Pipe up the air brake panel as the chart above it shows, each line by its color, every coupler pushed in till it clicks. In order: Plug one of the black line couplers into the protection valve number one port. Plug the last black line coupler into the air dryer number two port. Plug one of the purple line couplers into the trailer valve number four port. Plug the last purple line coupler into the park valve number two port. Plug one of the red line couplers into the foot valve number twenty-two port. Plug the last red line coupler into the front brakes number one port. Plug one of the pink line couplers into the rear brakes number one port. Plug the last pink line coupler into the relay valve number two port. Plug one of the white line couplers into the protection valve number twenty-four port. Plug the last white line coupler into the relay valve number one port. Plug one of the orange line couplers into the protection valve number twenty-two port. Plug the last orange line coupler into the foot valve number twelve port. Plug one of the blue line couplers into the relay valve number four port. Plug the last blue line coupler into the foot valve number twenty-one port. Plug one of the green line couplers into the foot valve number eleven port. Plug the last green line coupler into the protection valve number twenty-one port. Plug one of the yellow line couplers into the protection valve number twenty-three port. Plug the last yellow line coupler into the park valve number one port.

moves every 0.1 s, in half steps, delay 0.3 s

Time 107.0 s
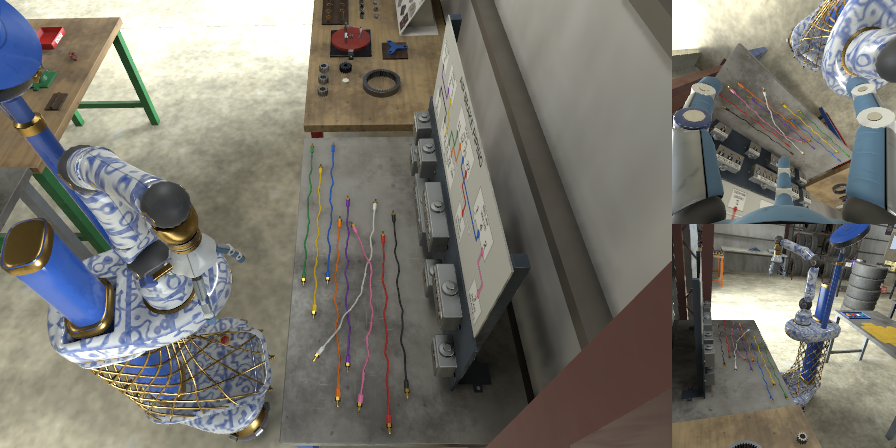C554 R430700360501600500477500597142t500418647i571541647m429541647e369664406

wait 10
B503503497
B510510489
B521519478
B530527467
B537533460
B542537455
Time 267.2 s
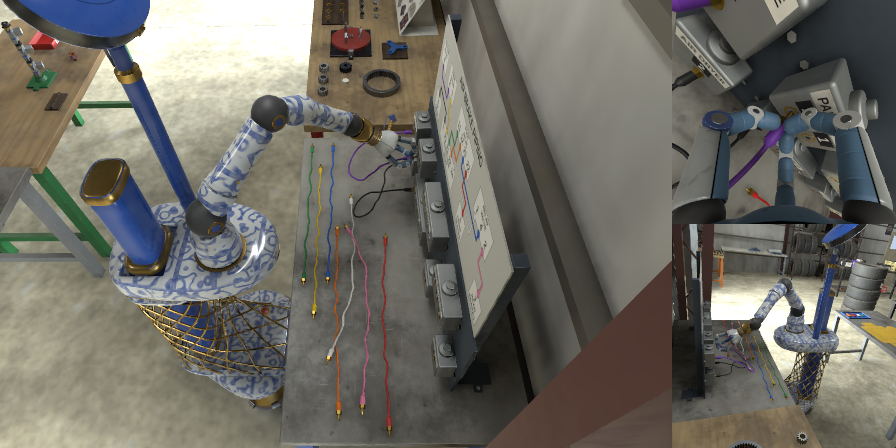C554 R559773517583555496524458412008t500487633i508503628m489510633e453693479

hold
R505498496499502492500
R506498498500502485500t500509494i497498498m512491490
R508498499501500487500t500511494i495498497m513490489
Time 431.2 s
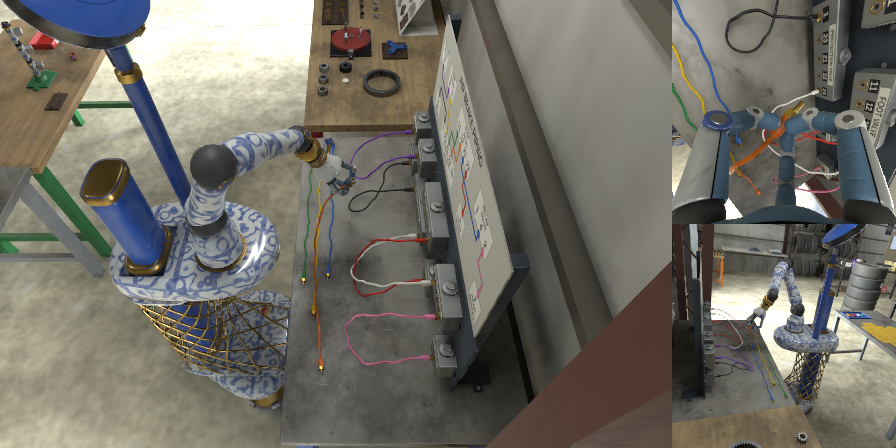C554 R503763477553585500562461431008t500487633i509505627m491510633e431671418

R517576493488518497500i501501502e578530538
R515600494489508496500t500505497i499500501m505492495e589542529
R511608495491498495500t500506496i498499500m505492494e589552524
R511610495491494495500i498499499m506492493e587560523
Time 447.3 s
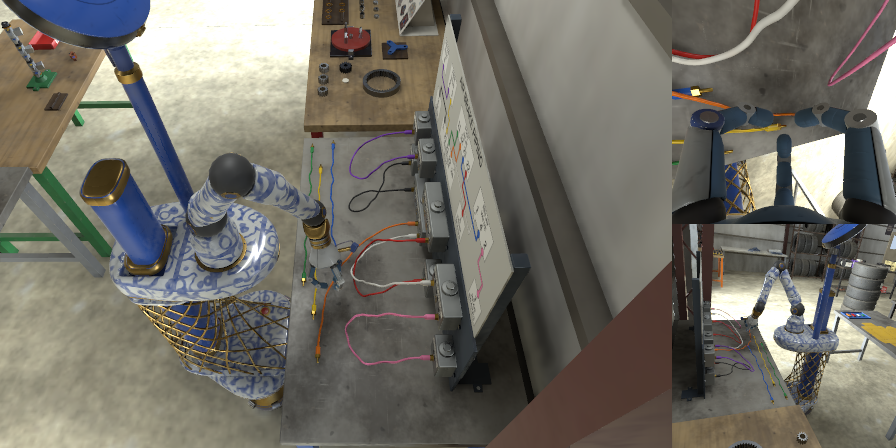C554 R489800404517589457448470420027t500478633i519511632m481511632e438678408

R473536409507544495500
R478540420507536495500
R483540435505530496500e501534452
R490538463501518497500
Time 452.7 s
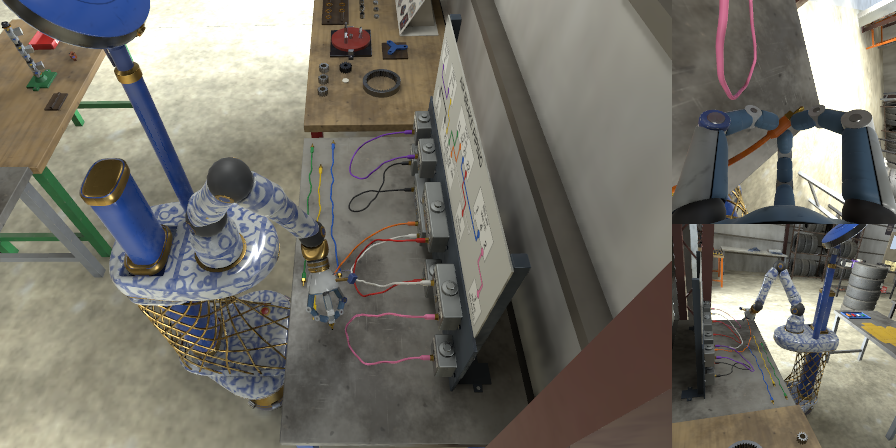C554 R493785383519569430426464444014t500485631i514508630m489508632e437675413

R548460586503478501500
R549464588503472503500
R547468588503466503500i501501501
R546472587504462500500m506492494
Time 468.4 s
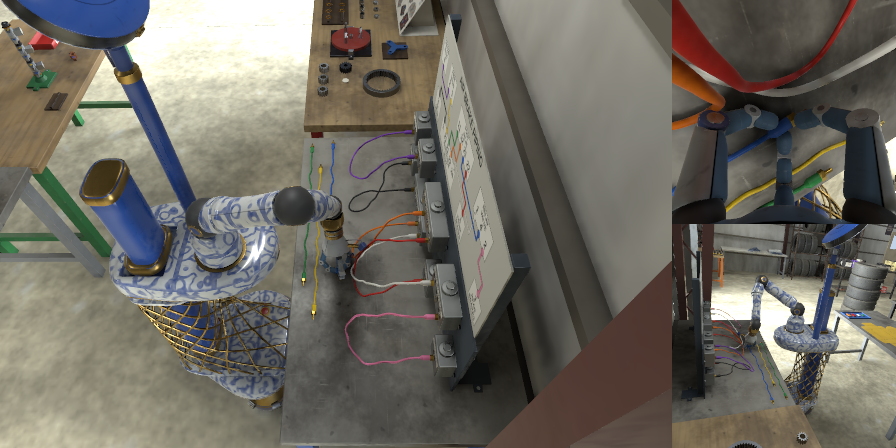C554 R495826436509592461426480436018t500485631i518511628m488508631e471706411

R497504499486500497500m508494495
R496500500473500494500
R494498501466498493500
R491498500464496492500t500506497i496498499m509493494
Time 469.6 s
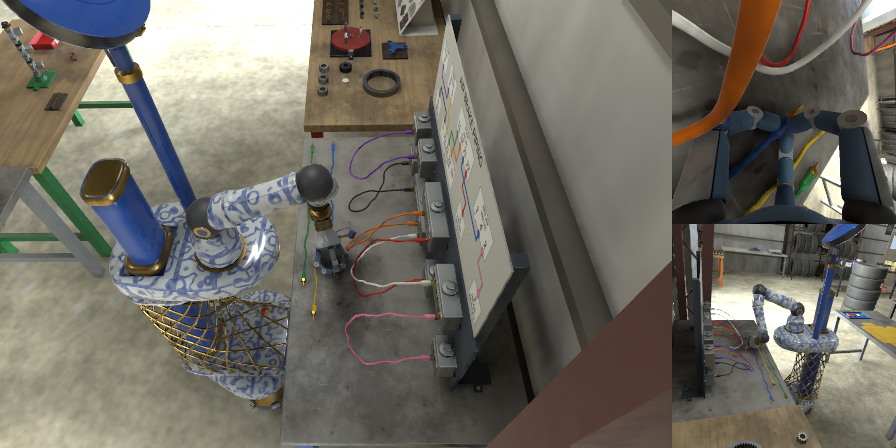C554 R491823434523560423425460447010t500487631i510506628m490509632e482716440

hold
hold
hold
hold
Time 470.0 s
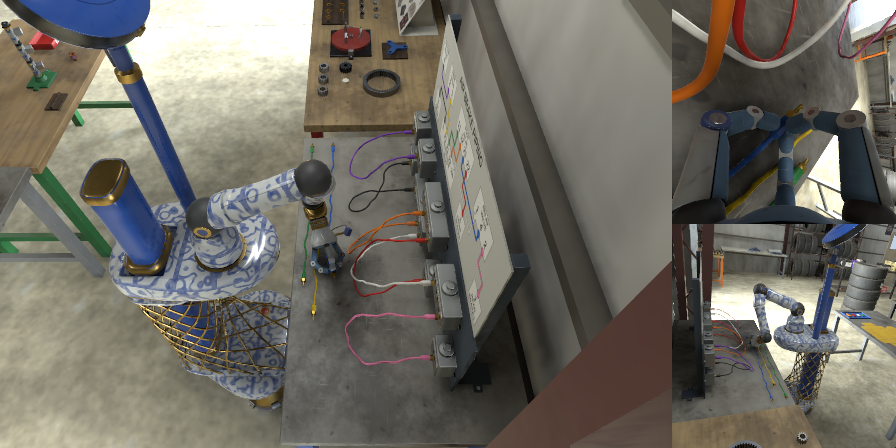C554 R490820434524559423426460447011t500486632i511506628m490509632e481714440

hold
R501478497
R501454493503500501500m505494496
R502432484505500502500
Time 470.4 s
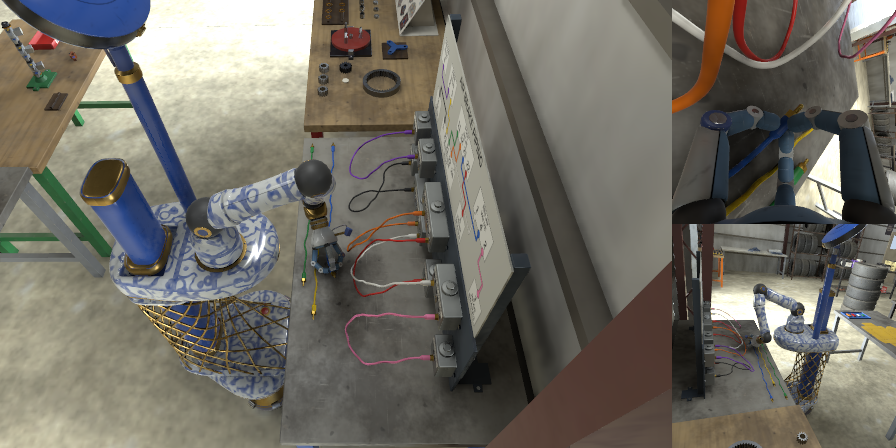C554 R490820434524559422426459447011t500486632i512506629m490509632e481714440

R503418472505498502500m504494496e444414452
R505406465508498503500e425404443
R506402458508498503500i499500500m505493495e406398445
R512402451508492503500t500505497m506493495
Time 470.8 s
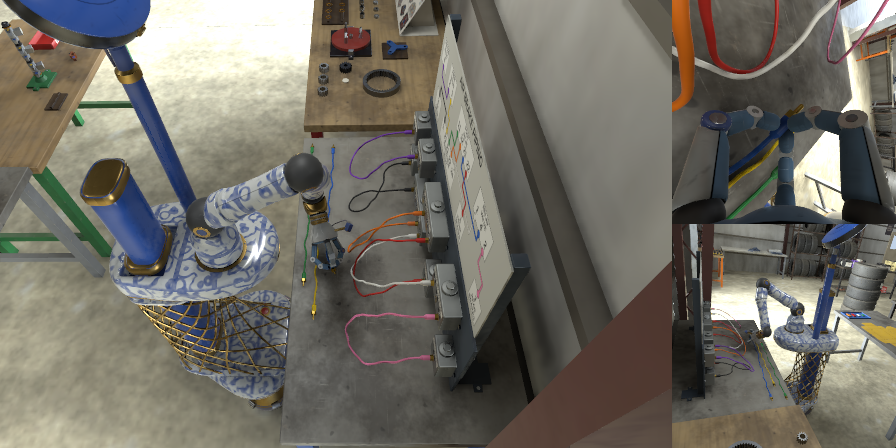C554 R490807431524561425427461445011t500486632i512506629m490509633e472700434

R519408444506484504500i498499499m507493494
R527420436503476503500i499500500m506493495
R535432430500468500500t500504498i501501501m504494496
R541440428500464500500
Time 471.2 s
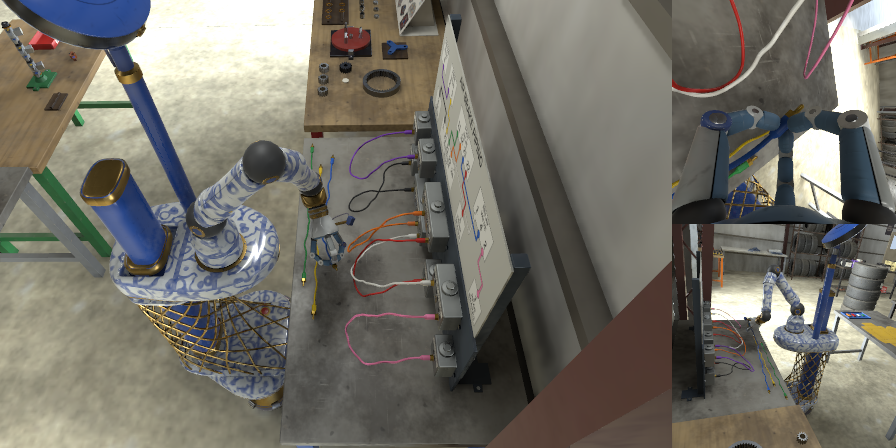C554 R492786420527567431432463437011t500486632i511506629m490509633e448678425

R542442427502464499500t500505497i500500501m505494495
R552450429506472493500i499499500m506493494
R563460435510480489500t500506496
R569476448518480486500
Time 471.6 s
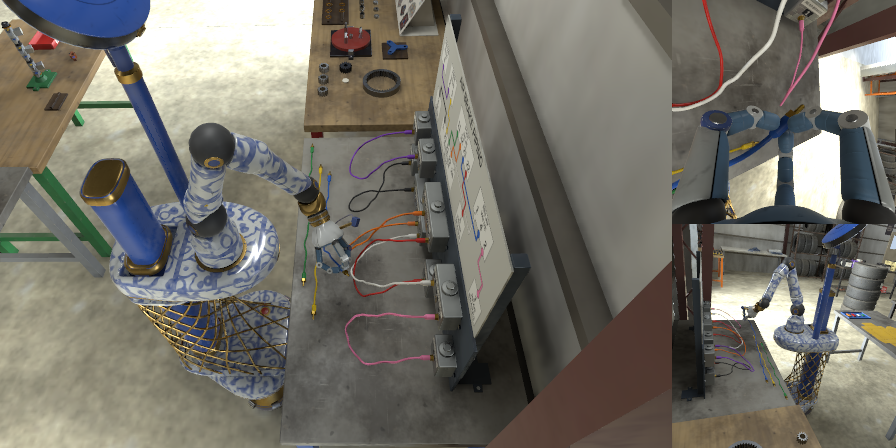C554 R501772405543567440449463422012t500486632i512507629m490509633e424668428

R566490460521476484500
R557496471522470486500
R551500476520466491500e502510445
R544500476519466494500
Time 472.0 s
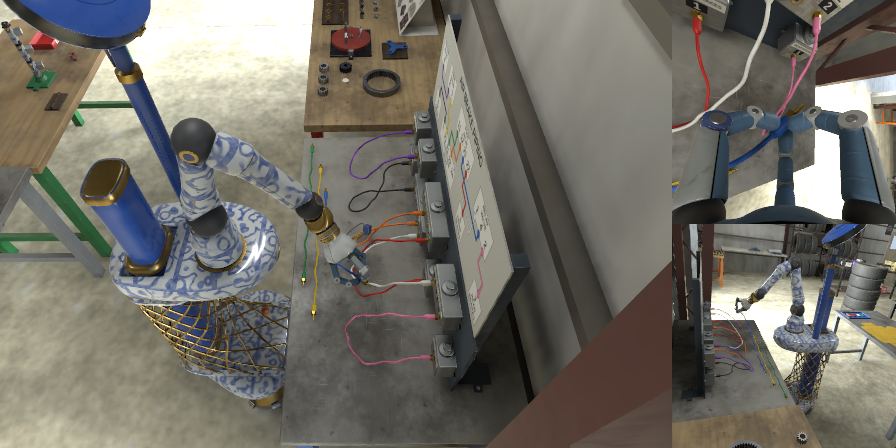C554 R516766393560568458462478410011t500486632i512507629m490509633e421667425

R544498476519466494500
R541498480518464496500
R540498481516464497500
R535500480514464498500
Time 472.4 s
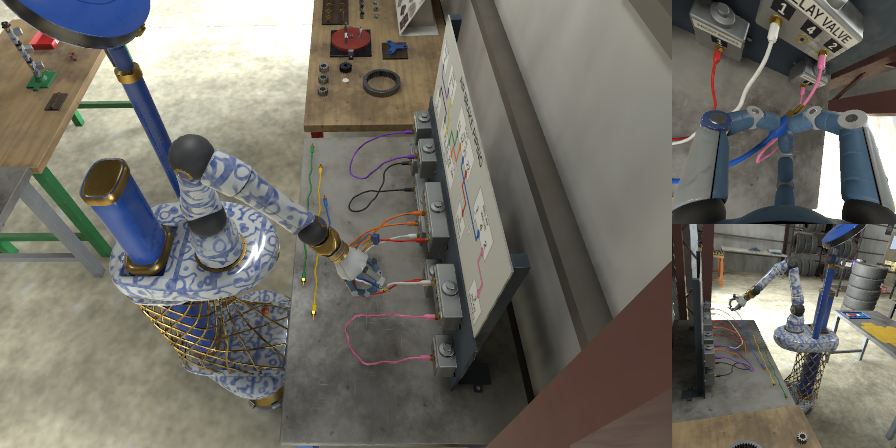C554 R525766389569570480482490402011t500486632i512507629m490509633e421670413

R530502483511462500500
R523502488509462500500
R519504494507464501500t500504497i501500501m504495496
R531514495504468500500
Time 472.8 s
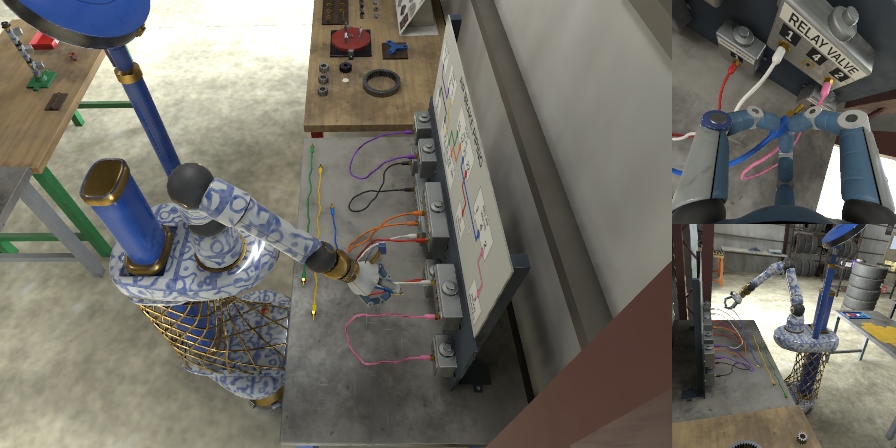C554 R532766386571570506510499400011t500486632i512506629m490509633e422676399

R544526496502474499500
R553532497500486500500
R552530499500496500500
R544526501t500505497i500499500m505494495
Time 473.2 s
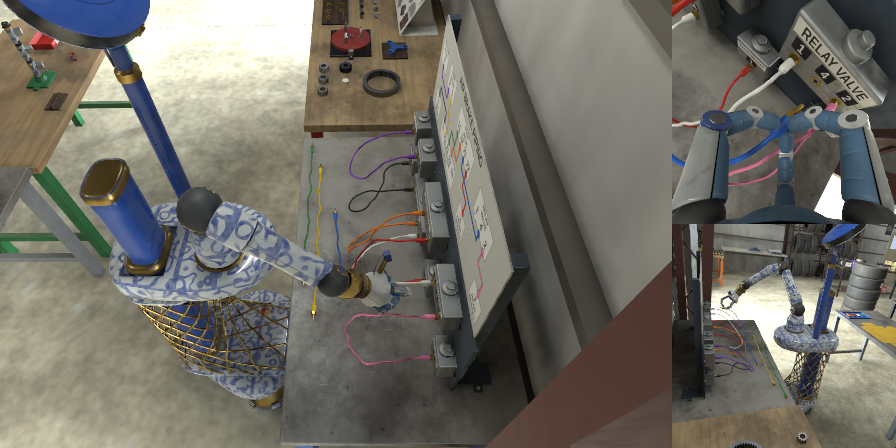C554 R538769385567570525533502406011t500486632i512507629m490509633e429684389

R535520500i499499500m506493495
R520510500
Rt500505498i499500501m506494496
R500500500i498500500m507494495
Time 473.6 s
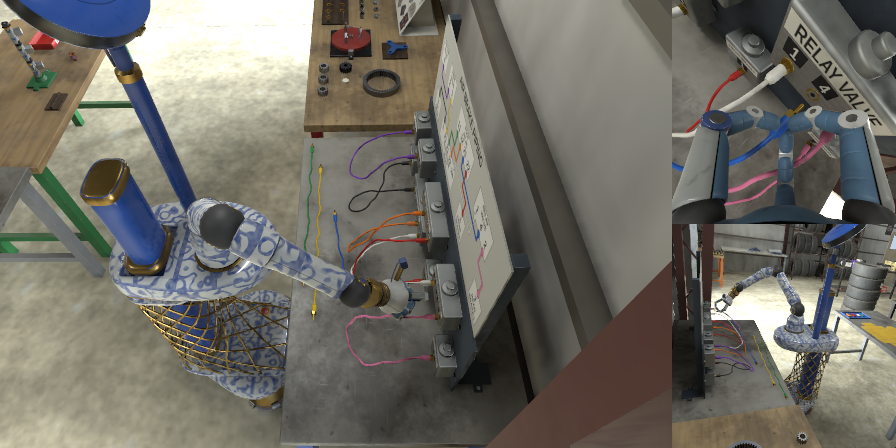C554 R548775385566570526535502406011t500486632i512506629m490509633e438691386

Rt500506497i497499499m508493494
Rt500505497i499500500m506494495
hold
R502500499500498500500
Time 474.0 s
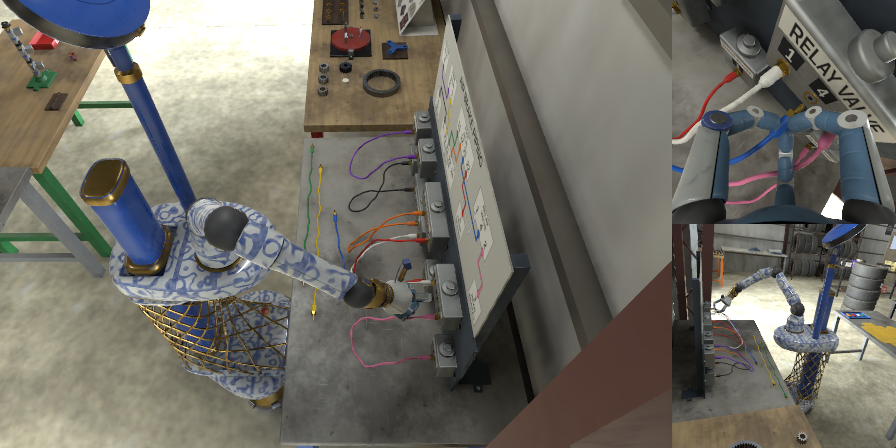C554 R549775385566570526535502406011t500486632i511506629m490509633e438692386

R513498499501498502500
R522496499502498504500
R519498498t500506497i499499500m507493494
R510504498498500501500t500507496i498499499m508492493
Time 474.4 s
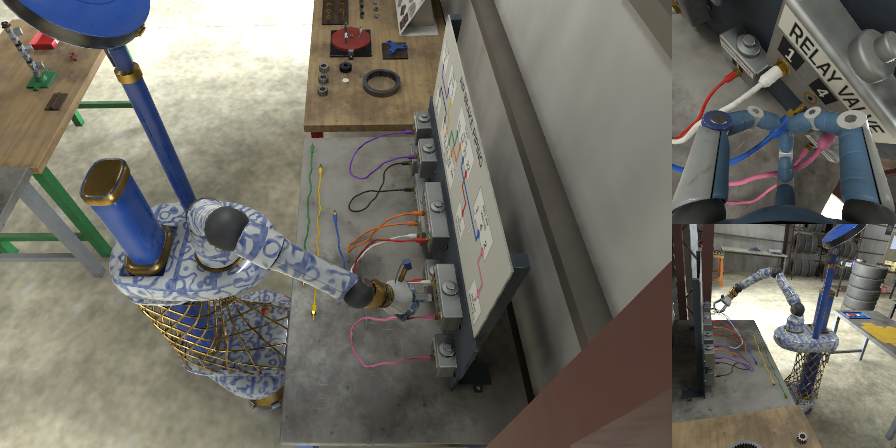C554 R550775384566571527535503406011t500486632i511506629m490509633e439692387

R506506499
R509506500i498498499
R508504499
R508500499m509492493
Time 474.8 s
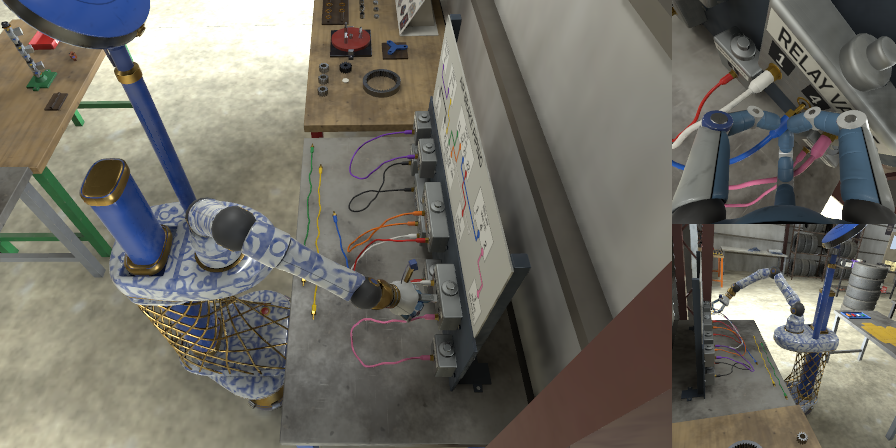C554 R552776384565571526535502406010t500487633i510506628m490509633e442693387

R508496499501500497500
R508494499500500496500
R508494499500502491500
R506494499500504489500
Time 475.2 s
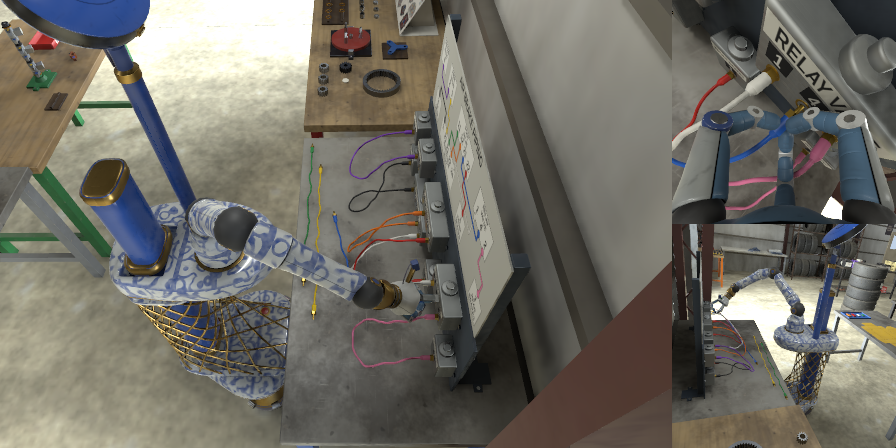C554 R553775384566570526535502406009t500487633i510505627m489508633e443694387

R506496498
hold
hold
hold
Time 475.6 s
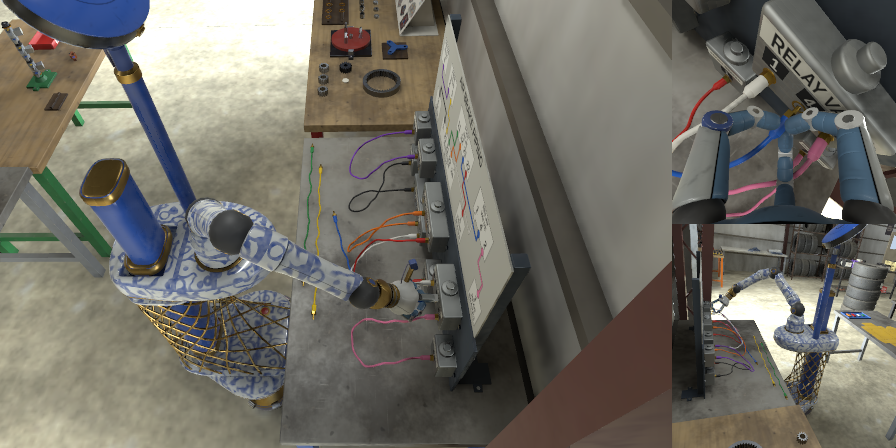C554 R553774384570567524533501405009t500487633i509505628m489508633e440694385

R506498499500502491500
R506498499499504483500t500510494i496498498m513491490
R508498499498506481500t500511493i495498497m514490489
R511498500501506482500i495498497
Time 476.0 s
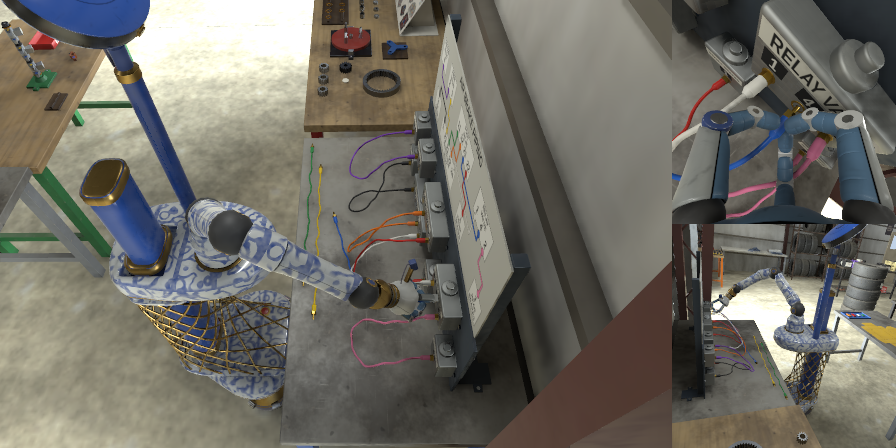C554 R554774384571566524532500405009t500487633i509505628m489508633e439694384

R511498500501504482500t500512493m515489488
R508498499500504485500i497498499
R508496499
hold
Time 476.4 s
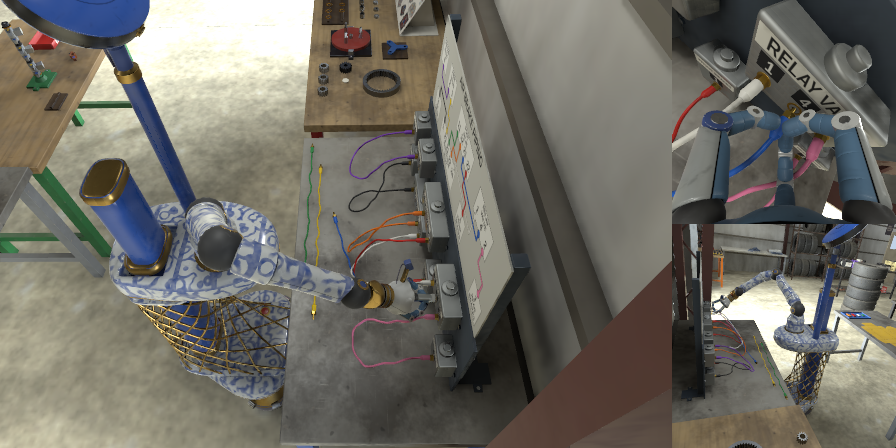C554 R554774384580557520527496404007t500487633i506503625m489509633e433700376

hold
R504500500499500494500
R498502501500502489500t500508494i501500501m511492491
R489506500499504487500t500500498i507504505m502497496
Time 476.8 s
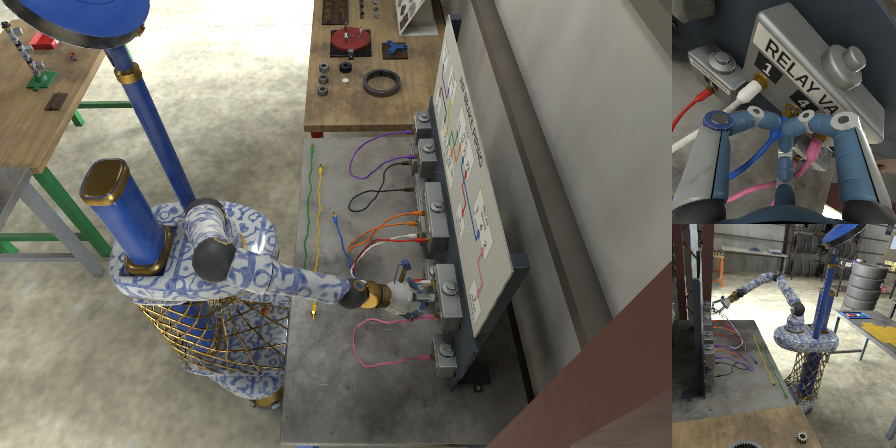C554 R554774384582554519526495403006t500487633i505503626m489509634e431702374

R481506502499504487500t500494499i510506506m495500498
R477508501502502488500t500493500i510506506m493500499
R480506500502502488500t500495500m492500500
R488502498t500498500i503501501m494501501
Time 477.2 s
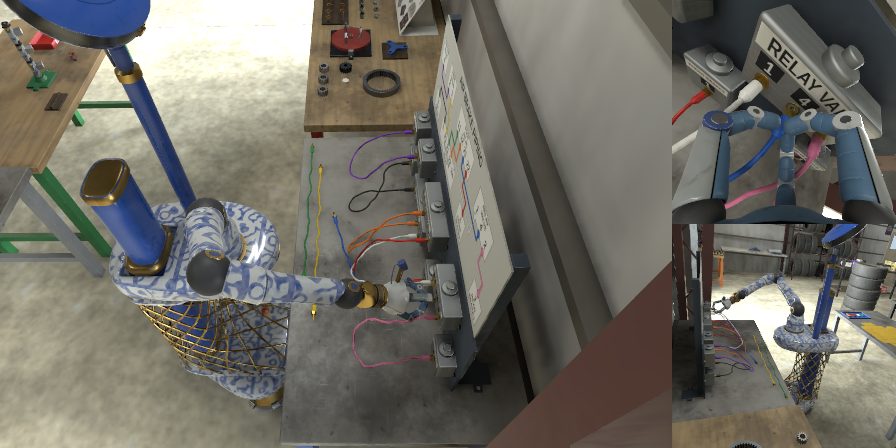C554 R553775384586548516522492403012t500485633i511506630m490510632e426709367

Rm495500501
Rt500501500
Rt500504500i497499500m501499500
Rt500505500i496498500m504499500
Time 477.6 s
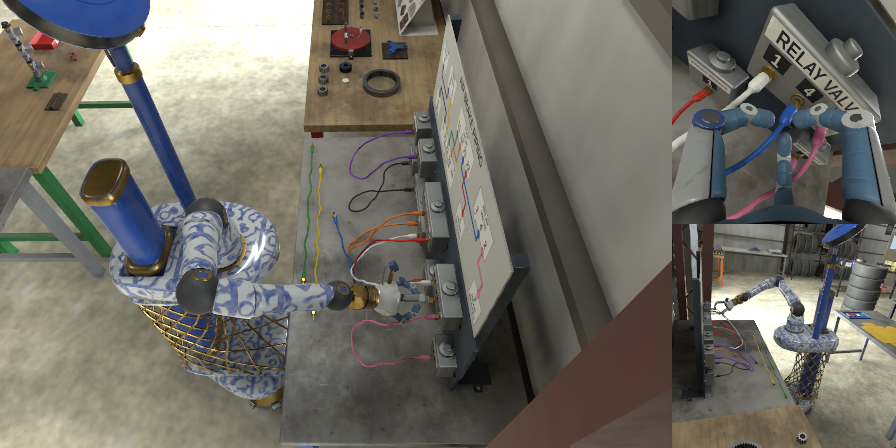C554 R550775384589544515521491403024t500480632i517509633m483509632e421716362

Rt500505500i496498500m505499500
Rt500504500i496497500m505498500
Rt500504500i496497500m505498500
Rt500504500i495497500m505498500
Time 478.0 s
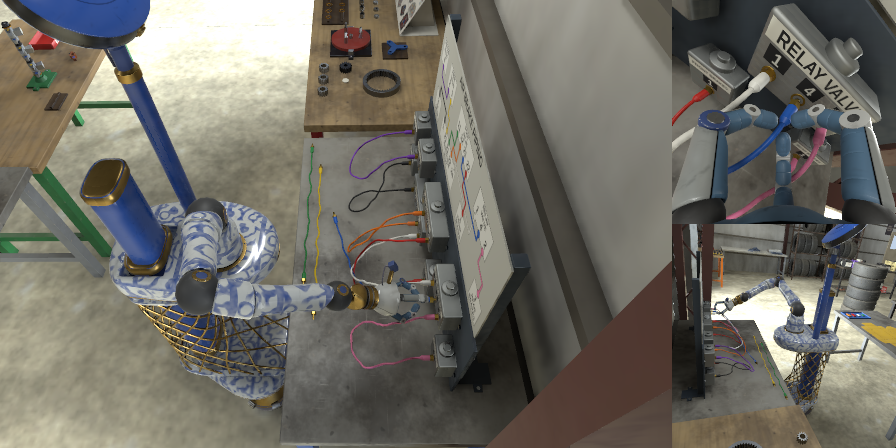C554 R550775384589544515521492403015t500486632i513508633m485508633e420716362

Rt500505500i500500499m505498500
Rt500505500m505498500
Rt500501499m505498500
Rt500501499i499499500m501499499
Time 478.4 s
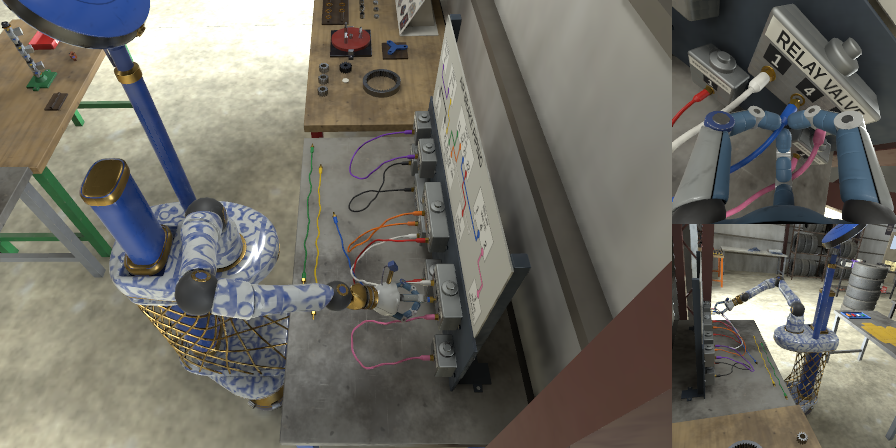C554 R550775384589544515521492402009t500489633i511507634m489506633e420716362

Rt500506496i494497497m506496495
Rt500506496i495497497m506497495
hold
hold
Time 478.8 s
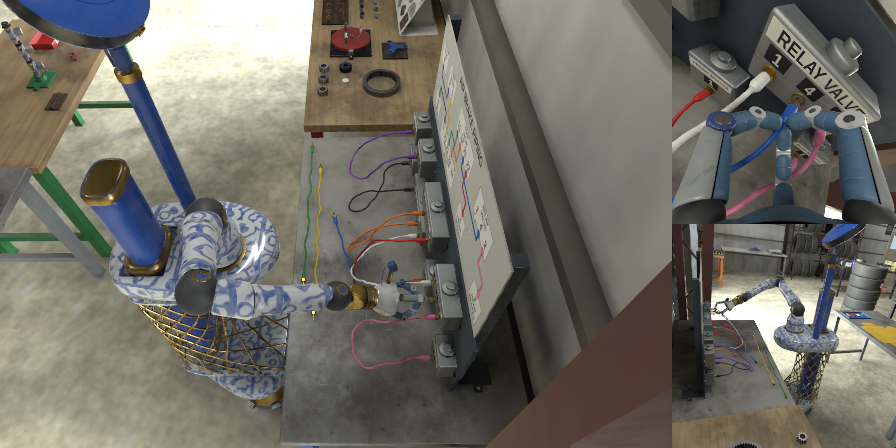C554 R550775384589544515521492402007t500489633i511507633m490505633e420716362

R504500500
R506498499
R509496500
R511494500m505497497
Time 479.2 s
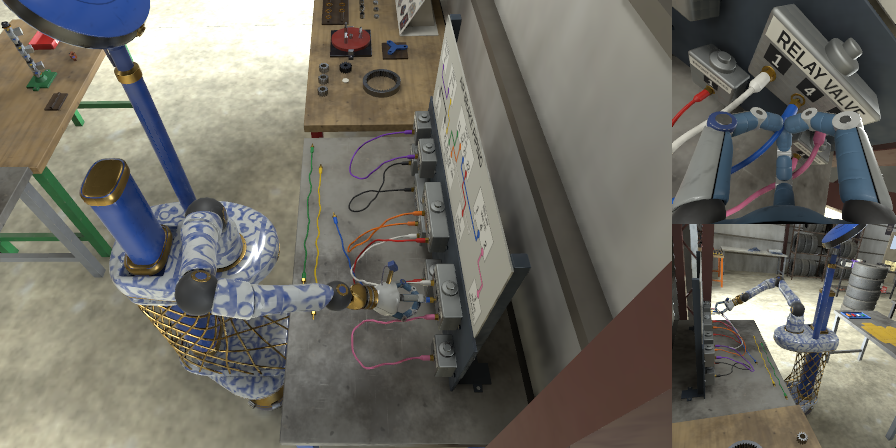C554 R550775384589544515521492402004t500490633i508505629m491506633e420716362

R515496500
R518498501
R522500501
R526502500
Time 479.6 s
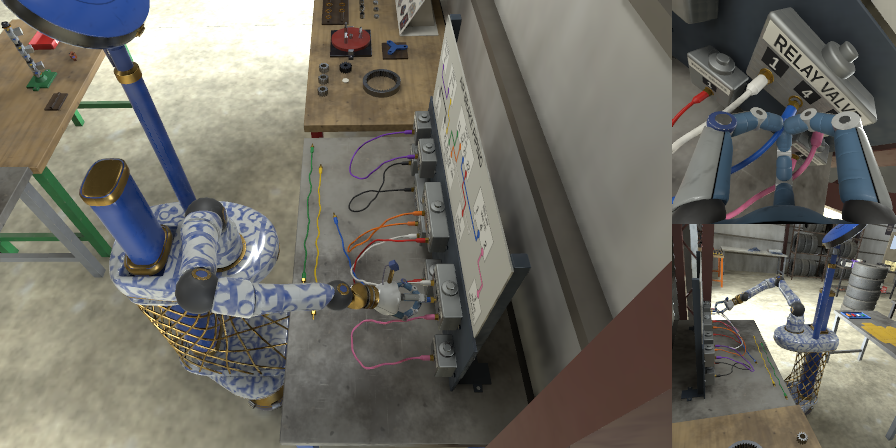C554 R551774384589544515521492403004t500490632i507504629m491506632e421715363

R526502500t500505498
R526500500
R526502500
R522502499t500507497i500500502m508497497
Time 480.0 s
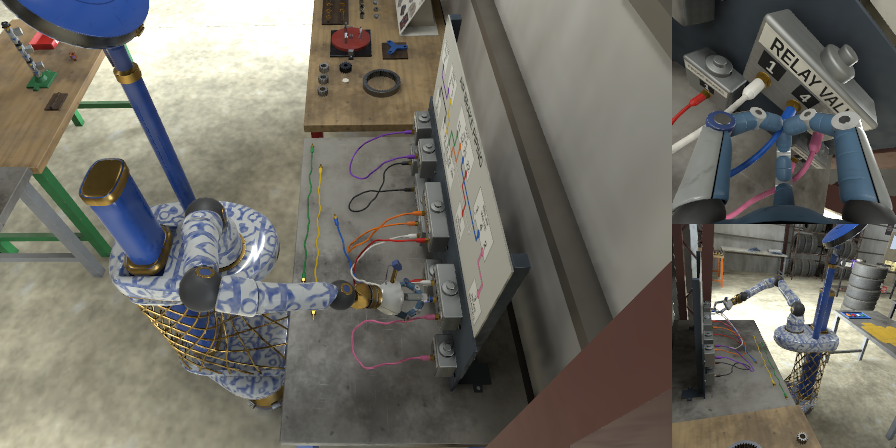C554 R552774384589544515521492403004t500489632i506504628m490505632e423715363

R508504499m510496496
R498504501t500508496i499499502m510495495
R498504501t500507496i501500502m509496496
Rt500506496i501500502m507497496
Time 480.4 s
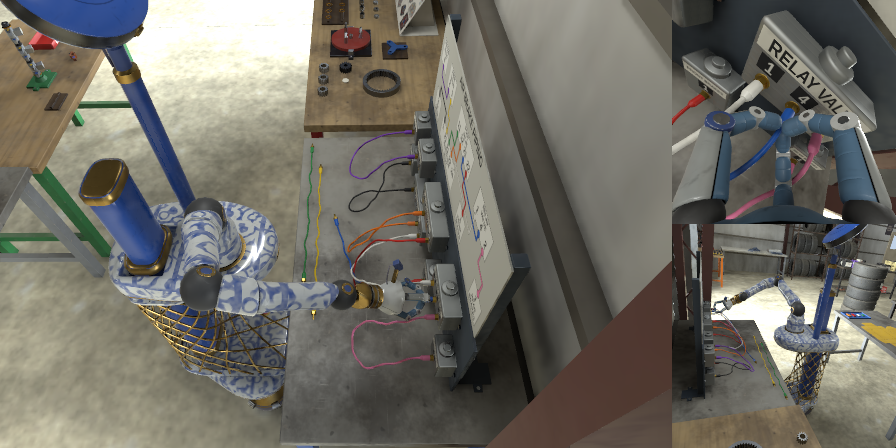C554 R552774384589544515521492403005t500489634i506504628m489506633e423714363

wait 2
R502502499t500504497i501501502m505497496
Rt500498498i506503503m500500498
Rt500491500i510506504m494504499
Rt500489501i511506504m492505500
Rt500492500i509505502m491505500
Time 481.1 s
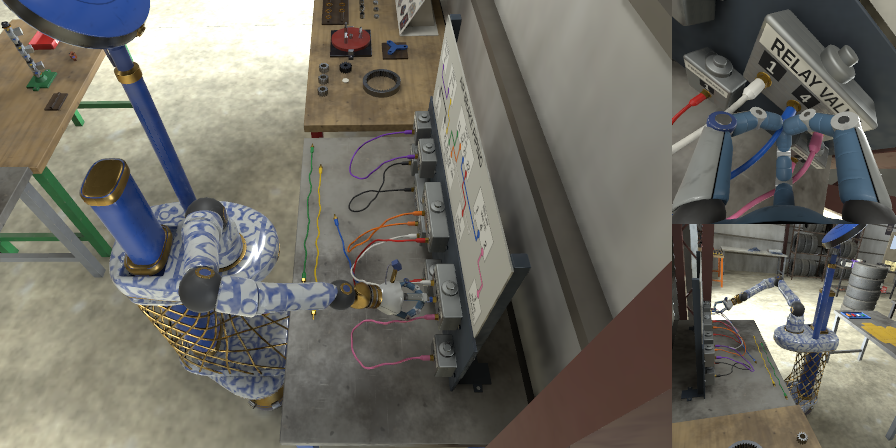C554 R552774384589544515521492403004t500489634i507504629m490506633e422715363

Ri504502501m493504501
Rm495502500
hold
R493496499m497501500
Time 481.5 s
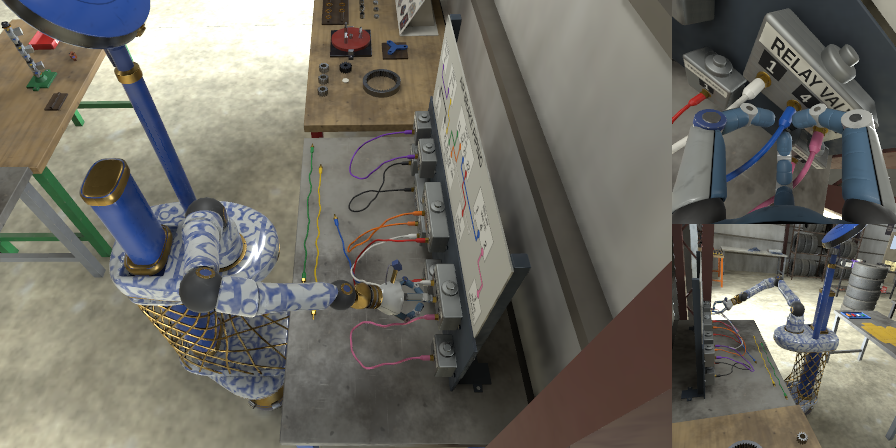C554 R552774384589544515521491403027t500479633i518511633m482511632e423715363

R479488496
R464478492m499500501
R455470491
R448468501498494501500m501500501
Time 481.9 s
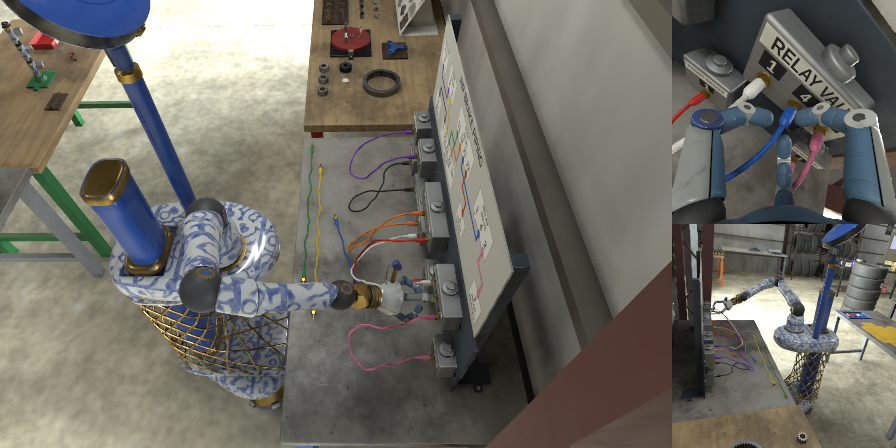C554 R550773383589544515521491403029t500478633i519511633m479512632e420714363

R441472519495486504500m502499500
R442488543492474508500
R448510566490464511500
R452524580487458515500m501500500
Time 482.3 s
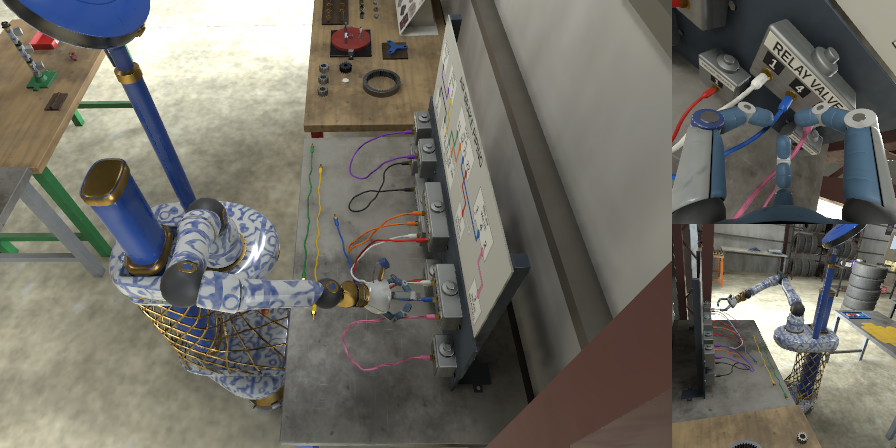C554 R541768383588545517523490403029t500478633i519511633m479512633e410706365

R450526585487454515500
R450528585486454513500
R452528584483454512500
R451528587482454510500
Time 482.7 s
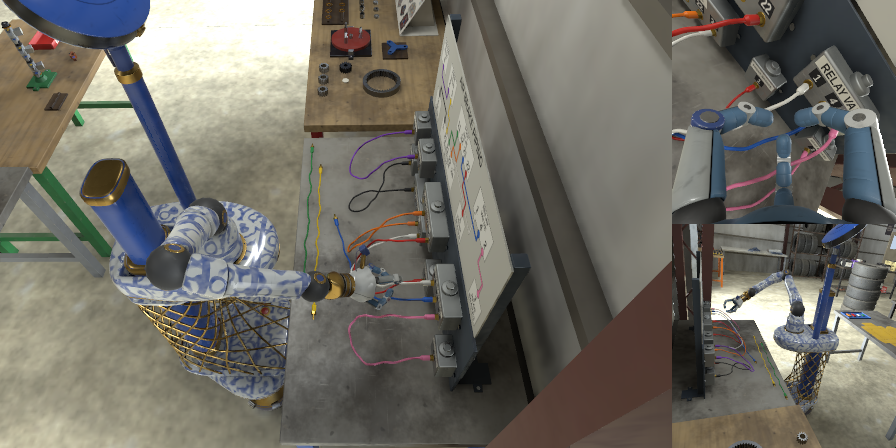C554 R529770398577554534548486413028t500478633i519511633m481511633e410697371

R451526587482452510500
R450526585482452510500
R452526584482454508500
R451528587483454505500
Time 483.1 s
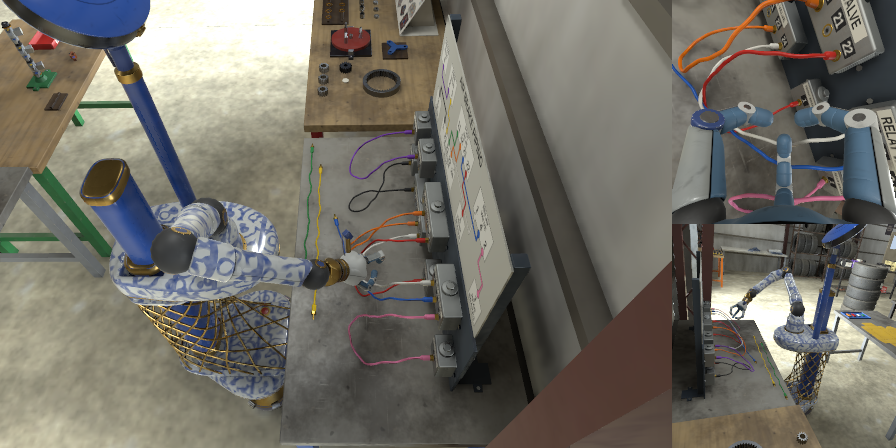C554 R517777419556565551577481440028t500478633i519511633m481511633e415692377

R450526585482452504500
R452528584482452504500
R455530587482452504500
R461534587481454502500
